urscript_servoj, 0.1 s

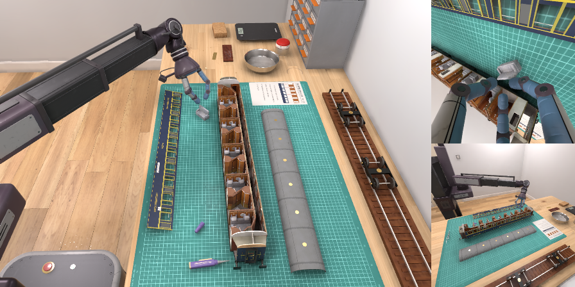R joints 37 170 185 -37 -98 -19, 566 -577 810, -47 -39 -79, 85 -42 -31, 24, tips 0 -20 147, 17 10 146, -17 10 146. Torso joints 524. Camera -335 -613 1521, 69 -2 -72, -3 -100 0
servoj([0.6507, 0.170, 0.185, -0.6470, -1.7133, -0.3389])
rq_move(213)
set_thumb([0.000, -0.020, 0.147])
set_index([0.017, 0.010, 0.146])
set_middle([-0.017, 0.010, 0.146])
set_torso([0.524])

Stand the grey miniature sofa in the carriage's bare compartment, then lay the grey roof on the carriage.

servoj([0.6523, 0.170, 0.184, -0.6309, -1.7076, -0.3423])
rq_move(212)
set_torso([0.523])
